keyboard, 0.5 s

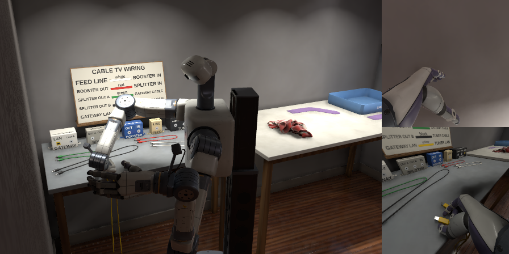R -443 834 1551, -50 79 35, 58 0 81, 12, tips 15 28 124, 15 65 126, 6 44 74, -10 40 66, -22 39 60. L -228 463 885, -79 -1 61, 61 9 79, 96, tips 15 12 123, 21 -106 124, 4 -106 125, -13 -107 122, -28 -104 102. Base. Camera 849, 0 36 93, 100 0 0

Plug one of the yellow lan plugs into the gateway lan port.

R> f2 s3 k2 l1 x1 index -1 0 -1
